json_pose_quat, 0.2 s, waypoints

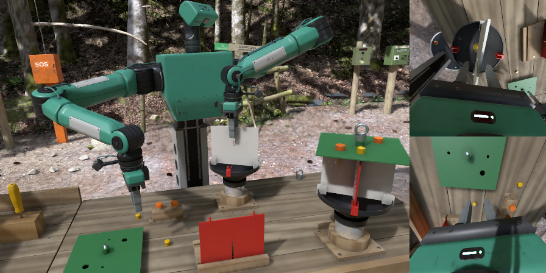R 575 -348 933, 0 0 -100, -99 -11 0, 29. L 433 34 1072, 0 0 -100, 79 -61 0, 40. Base. Camera 1353 -361 1368, -91 28 -29, 30 95 -4
{"right": {"position": [0.575, -0.348, 0.933], "rotation": [0.002, -0.745, 0.667, 0.001], "gripper": 0.029}, "left": {"position": [0.433, 0.034, 1.072], "rotation": [0.001, -0.897, -0.441, -0.003], "gripper": 0.040}, "base": [0.000, 0.000, 0.000]}

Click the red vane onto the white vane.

{"right": {"position": [0.612, -0.297, 0.953]}, "left": {"position": [0.436, 0.043, 1.122], "rotation": [0.000, -0.896, -0.443, -0.002]}, "base": [0.000, 0.000, 0.001]}
